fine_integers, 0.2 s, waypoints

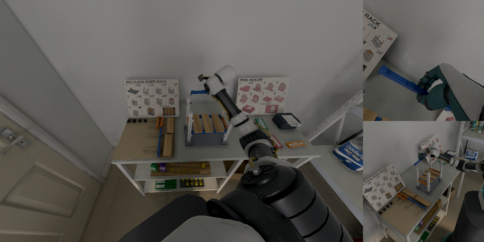R 532 -542 302, 21 -8 -97, 84 -49 22, 7, tips 15 35 124, 25 57 125, 7 58 125, -10 43 56, -22 42 51. Base. Camera 60 -50 712, 59 -37 -71, -53 -85 0
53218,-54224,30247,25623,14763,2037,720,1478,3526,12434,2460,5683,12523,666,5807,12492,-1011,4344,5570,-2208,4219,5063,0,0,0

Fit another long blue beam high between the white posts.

52415,-53247,27647,25719,14767,1881,0,1737,5130,11919,2256,4951,12250,555,5106,12195,-1023,4368,5557,-2170,4220,5055,7,3,1
